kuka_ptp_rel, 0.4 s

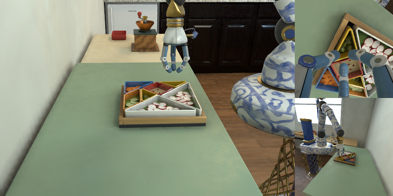R joints 42 20 16 120 1 44 -115, 396 -152 103, -1 12 -99, 4 99 12, 19, tips 0 -17 147, 15 9 147, -16 9 147. Torso joints 531. Base. Camera 553 842 459, -5 -90 -43, -100 6 1

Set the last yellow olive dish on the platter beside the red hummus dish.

PTP_REL {A1 0.77, A2 -5.47, A3 0.72, A4 -2.71, A5 1.59, A6 8.04, A7 -0.61}
GRIP(47.0)
SET_thumb({thumb_x 0.0, thumb_y -17.0, thumb_z -0.3})
SET_index({index_x 14.7, index_y 8.2, index_z 0.0})
SET_middle({middle_x -15.0, middle_y 8.4, middle_z 0.1})
